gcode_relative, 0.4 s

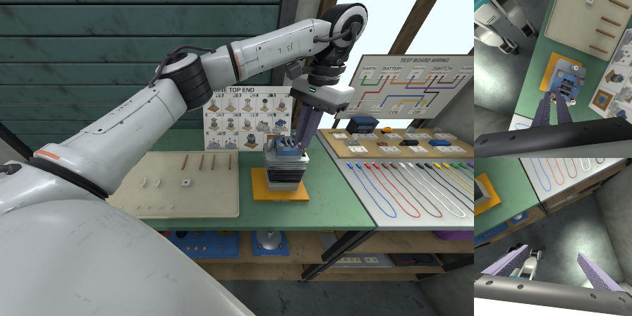R 405 -302 299, 0 0 -100, 0 -100 0, 128. L 554 99 232, 0 0 -100, 45 89 0, 14. Base. Head 34 42. Camera 139 47 505, 62 42 -67, 56 -83 0

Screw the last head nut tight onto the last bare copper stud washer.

T2 G91 G1 X-0.1 Y-0.4 Z-0.1 A0.0 B0.0 C-2.1 S23.9
